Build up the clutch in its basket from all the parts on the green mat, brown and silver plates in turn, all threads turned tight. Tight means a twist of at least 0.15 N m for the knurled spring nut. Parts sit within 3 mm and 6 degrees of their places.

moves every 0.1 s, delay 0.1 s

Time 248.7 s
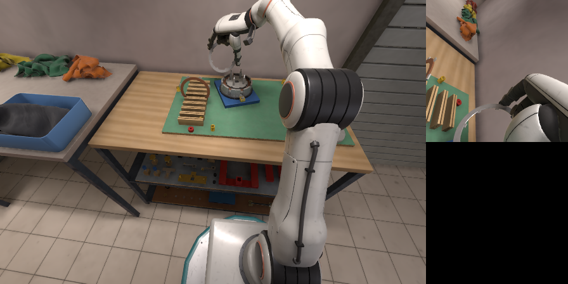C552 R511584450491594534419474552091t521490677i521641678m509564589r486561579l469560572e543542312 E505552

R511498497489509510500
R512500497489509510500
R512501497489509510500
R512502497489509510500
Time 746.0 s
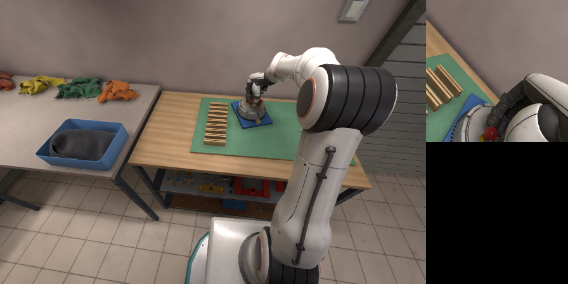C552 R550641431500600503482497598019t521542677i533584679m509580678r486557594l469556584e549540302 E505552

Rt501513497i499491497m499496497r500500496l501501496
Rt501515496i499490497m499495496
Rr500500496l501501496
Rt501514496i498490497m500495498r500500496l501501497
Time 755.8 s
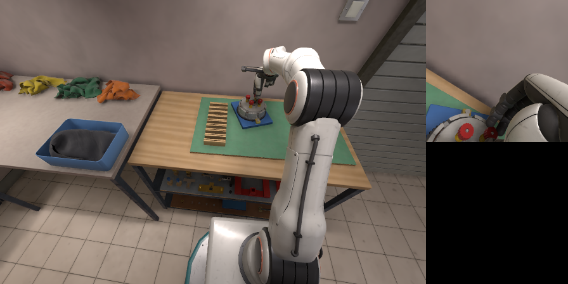C552 R559641447501600503523497597014t520545676i534582678m508579678r486559580l469559573e547547312 E505552

R500499499500518500500t504520494i498489496m500491496
R500499499500520500500
R500499500500520499500
R500499500500520499500t507520494
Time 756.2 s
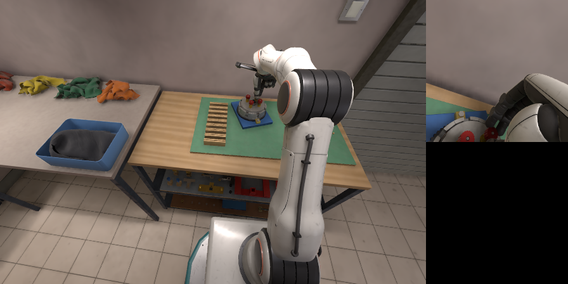C552 R559641447501600503549497587013t516546676i534581678m509580678r486561579l469559572e544548313 E505552

R500498499499520499500
R500498499499516499500t511520494m499490495
R500499499500512499500
R500498499500507500500
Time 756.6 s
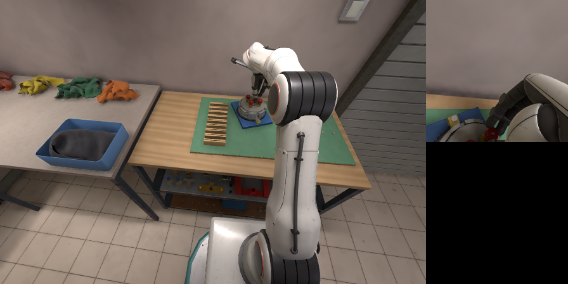C552 R559641446502600502567497574013t515546676i534580678m509580678r486561579l469559572e542550316 E505552

Rt513520495m500489495
hold
Rt514520495
R500499499500501500500t514524493i497488496m499487494
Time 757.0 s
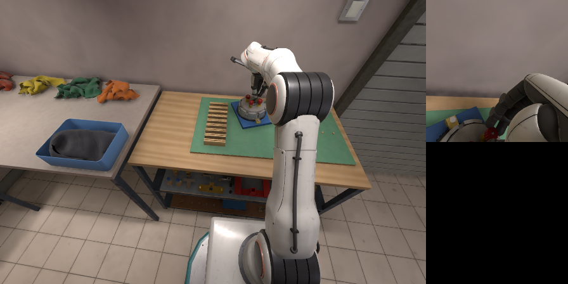C552 R559641446502600502569497572013t516546676i534580678m509580678r486561579l469559572e541551317 E505552

R500499499500505500500t515531489i496485494m498484492
R500499499500509500500t515532488
R500499500500514500500i496484493
R500499500500519500500t516531488
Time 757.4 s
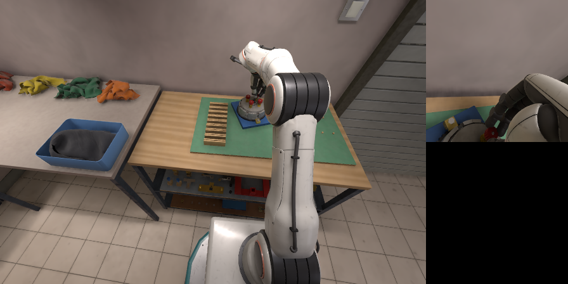C552 R559641446502600502575497566011t516547676i535580678m507579678r486561579l469559572e541552318 E505552

R500498500500521500500
R500498499500521499500t519531488
R500499499500521499500
R500498500500521500500t521530489i494482493
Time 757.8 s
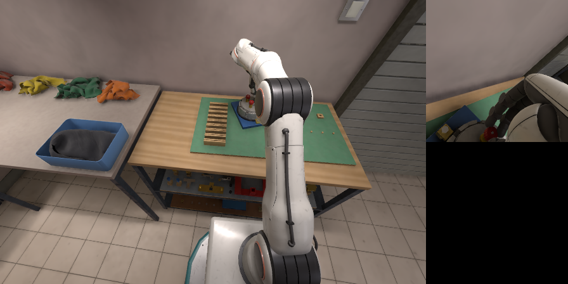C552 R559641446503600502591497541009t514549675i535581678m507576677r486561579l469559572e538558324 E505552

R500498501499517500500
R499498501499512500500t522531488m500489494
R500499501500507500500
R500499501
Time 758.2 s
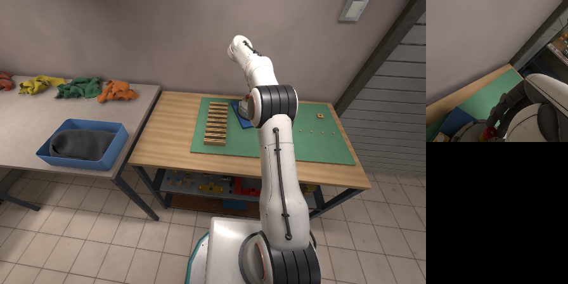C552 R559641446503600501598497520009t515548675i533582678m507575676r486561579l469559572e536568331 E505552

Rt522531488i496479492m501491495
hold
Rt515524493i497484494m500493497
Rt505508498i499494498m499497499
Rt499500500i499500500m499500500
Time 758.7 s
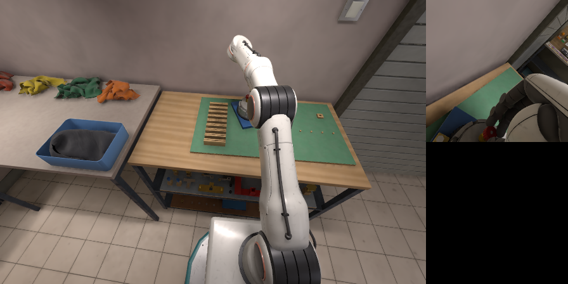C552 R559641446503600501598497520010t515548676i534582679m508576676r486561579l469559572e536568331 E505552

Rt500499500i499502500m499501500
Rt502499500i499502500m500502500
Rt502498500i500502500m500502500
Rt503496500i500505500m500507500r500499502l500499502
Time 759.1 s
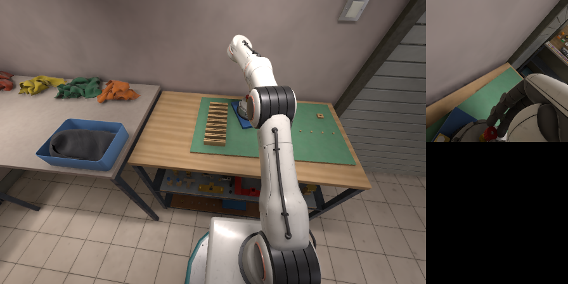C552 R559641446503600501598497519014t514546676i533585679m507577676r486561579l469559572e536568331 E505552

Rt505496500i500505499m501511500r501496505
Rt505498501i500503499m502512501r500498508l501497507
Rt504501501m502506501r500499506l501499504
Ri500499500m501501501r500500503l501498507
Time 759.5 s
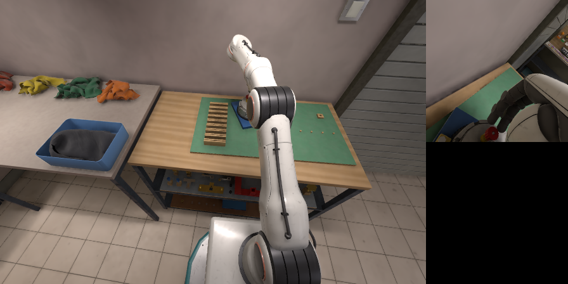C552 R559641446503600501598497519027t520542676i533590678m508590677r486558586l469557577e536569331 E505552

Rt501502500r500500503l501499506
Rr500500503l501498504
Rm500499500r500500503l501500502
Rr500500503
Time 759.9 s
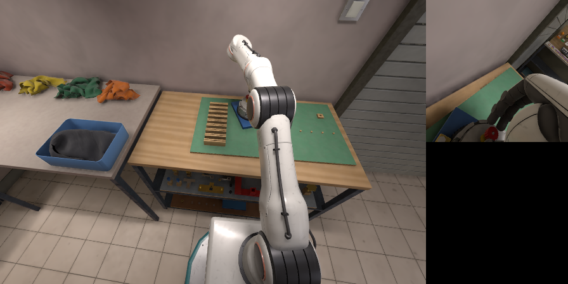C552 R559641446503600501598497519024t521543677i533589678m509589678r486557591l470555584e536569331 E505552

Rt501501500r500500503l500500501
R501496499
R501494499
R500491498500497500500
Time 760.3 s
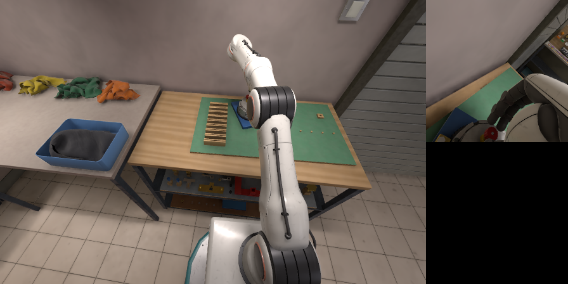C552 R559640446503600501598497519024t521543677i533589678m509589678r486557593l470555585e536569331 E505552

R499489496500493500500t500502500
R498489494500485500500t500501500
R496491491500477500500
R494494488500470500500t500499500
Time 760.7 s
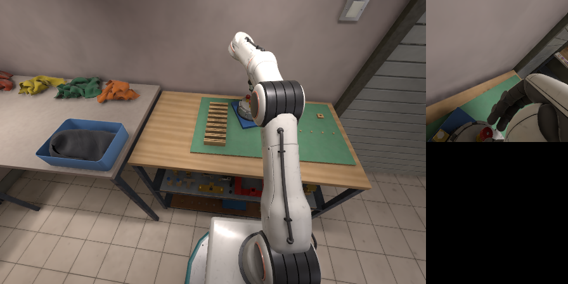C552 R558637445503600501593497536022t522545677i533589678m509589678r486557593l470555585e536562326 E505552

R493497486500465501500
R493499486500463501500
R493498486501462501500
R493499487501465501500
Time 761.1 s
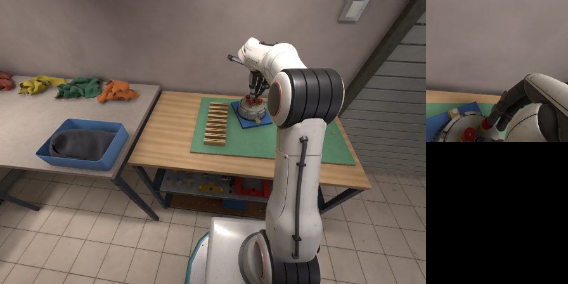C552 R555636440503600501562498578023t522544677i533589678m509589678r486557593l470555585e540547311 E505552

R495498489501472501500
R496499491501476502500
R496499492500478502500
R497499492500479501500
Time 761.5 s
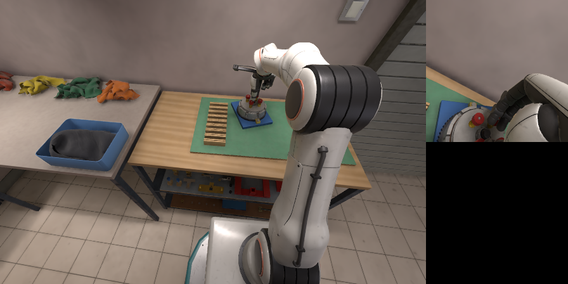C552 R552636435502600502520498598023t521544677i533589678m509589678r486557593l470555585e545540301 E505552

R496499492500479501500
R497499492500479501500
R497499493501481502500
R497498495501485502500
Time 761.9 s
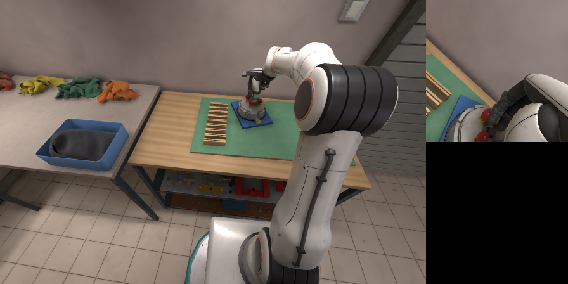C552 R551636432501600503490497599023t521544677i533589678m509589678r486557593l470555585e547539300 E505552

R498498497500491501500
hold
R500500499500499501500
hold
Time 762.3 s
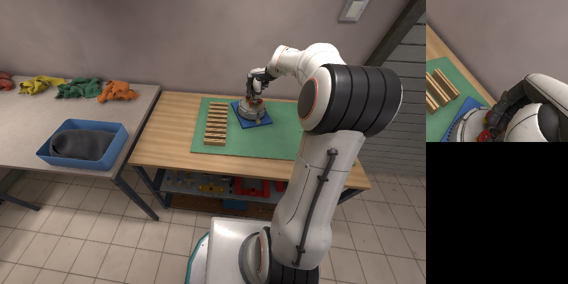C552 R550635432501600503481497598023t521544677i533589678m509589678r486557593l470555585e548539300 E505552

hold
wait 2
R500502499
R500505499
R500508498
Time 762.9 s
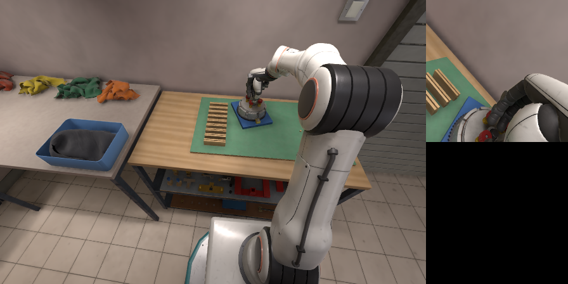C552 R550636432500600503481497598023t521544677i533589678m509589678r486557593l470555585e548540300 E505552

R500510499
R501509499
R501506499499500500500
R500503499
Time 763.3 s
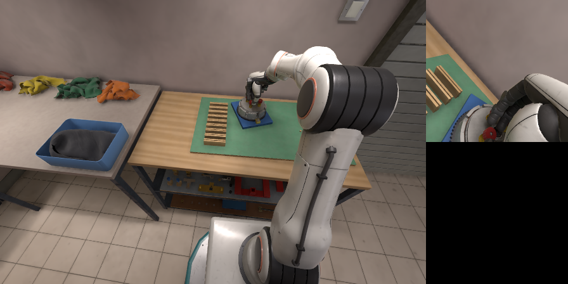C552 R550640431500600503481497598024t521544677i533589678m509589678r486557593l470555585e549540302 E505552

hold
R500499499
Rt500501500
hold
Rt500504500i500498500m500498500
Rt500501500i500496500m500496500
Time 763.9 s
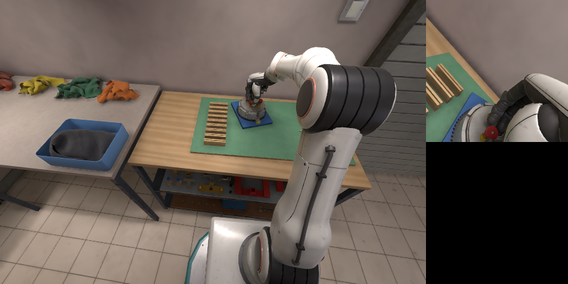C552 R550641431500600502481498598023t521544677i533588678m509588678r486557593l470555585e549541302 E505552

Ri500496500m500495500
Ri500496500m500495500
Ri501500500m500495500
Ri500501500m500495500
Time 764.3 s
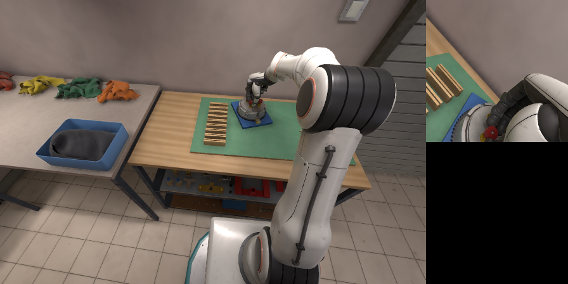C552 R550641431500600502481498598018t521544677i534585678m509582678r486557593l470555585e549541302 E505552

Rt500502500i500499500m500500499
Rt501510498i499495499m500498499r500500499l501501499
Rt501517495i499492498m499494497r500500496l501501496
Rt501518494i498491497m499492496
Rt501514496i499493498m500494498r500500496l501501496
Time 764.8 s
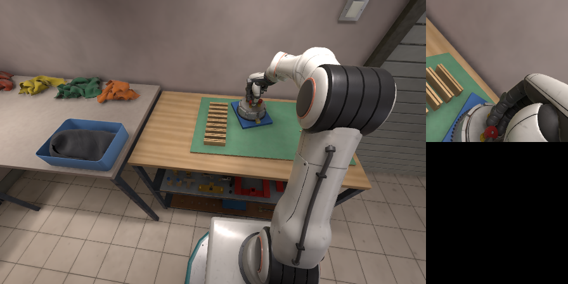C552 R550641431500600502481498598015t521546677i534584678m508581677r486557591l470556582e549541302 E505552

Rm500495498r500500496l501501496
Rr500500496
Rr500501496l500501497
Rr499501496l500501497
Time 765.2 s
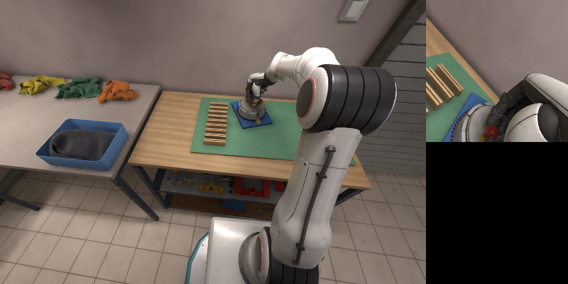C552 R550641431500600502481498598015t521546677i534584678m509580677r486557586l470557578e549541302 E505552

hold
R500498499501504500500r499501496l500501497
R500499499500509500500
R500499499500514500500t502515496r500502498l500501498
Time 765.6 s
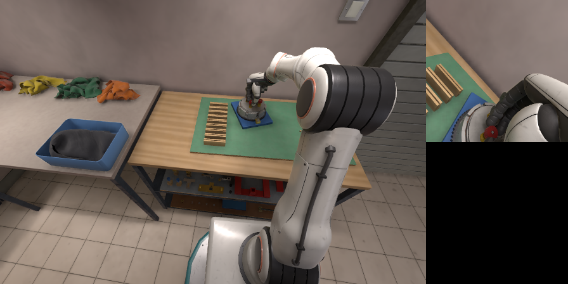C552 R550641431500600503484498599015t521546677i534584678m509580677r486558582l469558574e548540302 E505552

R500499499500517500500t503518495i498491497m500493497r500502499
R500499499500518500500t504520494m500492496r500502499
R500499499500519499500i498491497
R500499499500519499500t506519494
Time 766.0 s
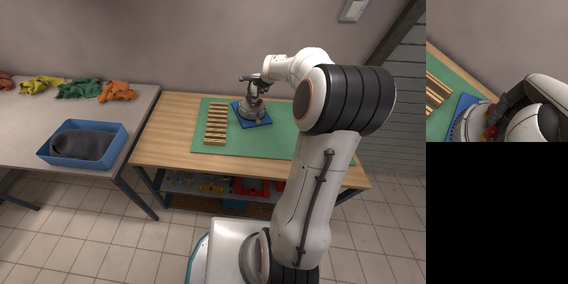C552 R550641431500600502511498599013t518547676i534583678m509581677r486561580l469560572e545539300 E505552

R501498499500519499500t508519494m499491496
R501498500500517499500
R501498500500514499500
R500498500500508499500t511519495i497491497
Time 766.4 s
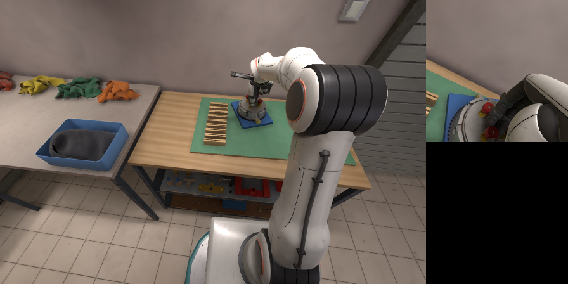C552 R550641431500600502534498594013t516548676i534583678m509580677r486561580l469560572e543539300 E505552

hold
Rt512519495
hold
Rt513520494
R501498500500504500500t514530489i497485494m499489494
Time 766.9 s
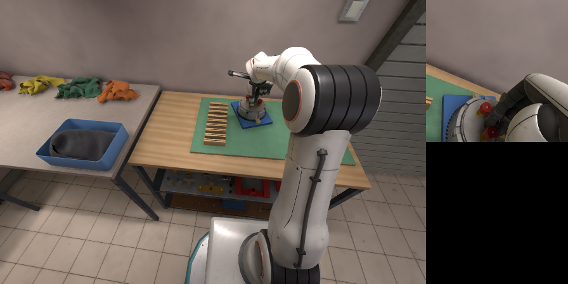C552 R550641431501600502540497592013t516547676i534583678m508579677r486561580l469560572e542539301 E505552

R501498500500508500500t515531489m499488494
R500498500500513500500t515531488i497484494
R500498500500517500500m500491496
R500498500500520499500i496484494
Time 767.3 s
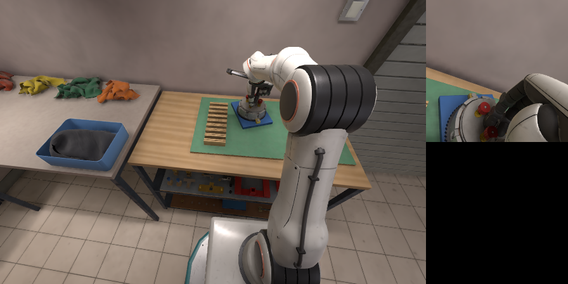C552 R550641431501600502553498585010t516548676i535582678m508578676r486561580l469560572e540540302 E505552

R500498500500521499500t517531488m500490495
R499498501500521500500i495483493m500493497
R499498501500520500500
R499498501499517499500t520530489i495482493m500494497
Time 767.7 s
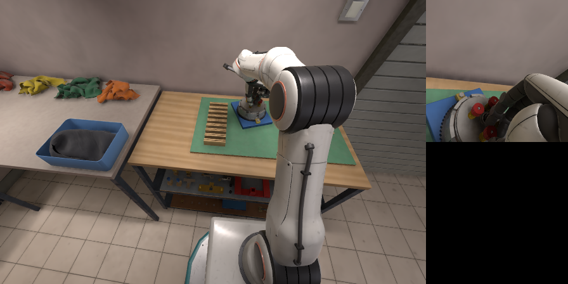C552 R550641431501600502576498565008t514550675i534583678m508575675r486561580l469560572e537544307 E505552

R498498501499513499500
R498498502500508500500t521530489i496481492m500498499
hold
hold
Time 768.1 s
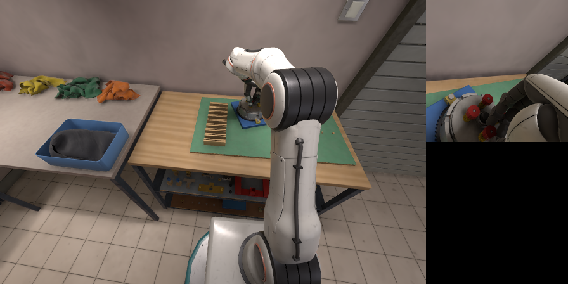C552 R550641431502600502585497552006t514551675i533583678m508572674r486561580l469560572e536546310 E505552

Rt515519494i498487495m500499499
Rt504504499i500497499m500499500
Rt500499500i500501500m500501500
Rt501498500i499501500m500501500
Rt502498500i499502500m500503500
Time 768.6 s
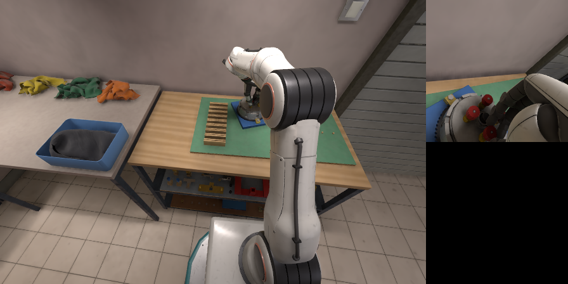C552 R550641431503600501586497552009t511548675i533585678m508573674r486561580l469560572e536546310 E505552

Rt502498500i500503500m500503500
R499498501500500500500t504496501i500505500m500510502r500499502l500499502
R499498500t507496501i501503500m501513502r500496505l500500504
Rt510497501i501500500m501514503r500497509l500498505
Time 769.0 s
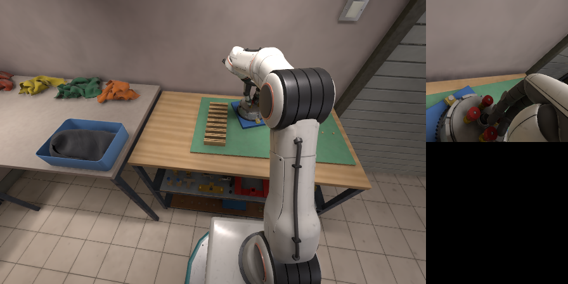C552 R550641431503600501586497551022t516543676i533589678m508584676r486559582l469559574e535546311 E505552

Rt508499501m501507502r500499506l501497508
Rt502501500r500500504
Rt499502500m501504502r500500503l501500502
Rm501504503r500500503l501500502
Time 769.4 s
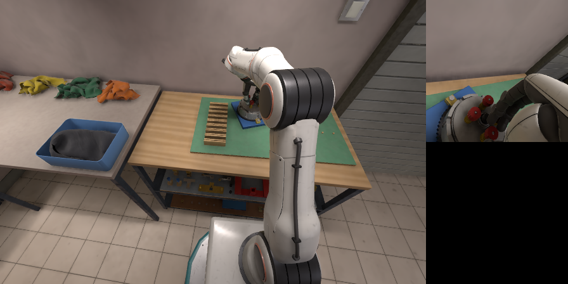C552 R550641431503600501586497551024t522543676i534588678m509587676r486557589l469556582e536546310 E505552

Rm501505503r500500503
Rr500500503
Rl500499502
Rm500506502
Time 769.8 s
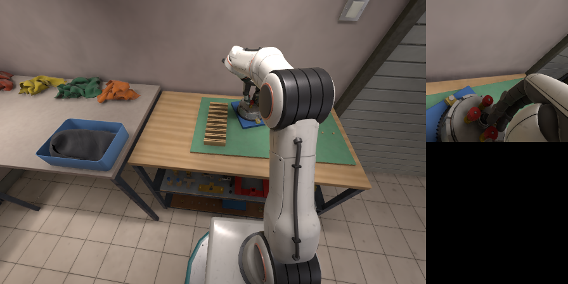C552 R550641431503600501586497551023t521544676i534588678m509587678r486557593l470556584e536546311 E505552

R501500499
R502497499
R502492499
R502485499m500505502
R500479498m500501500
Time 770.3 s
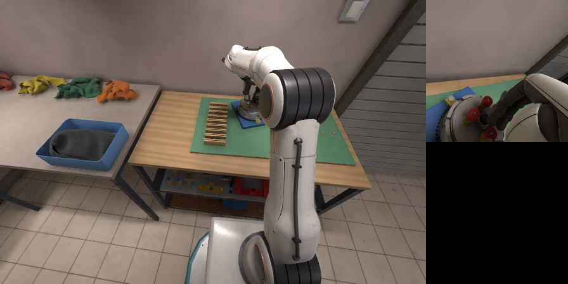C552 R550638431503600501586497551025t521544676i534588678m509593679r486557593l469555585e536545310 E505552

R496474496m500497498
R492469494m500496498
R487466492
R484466490m500498500
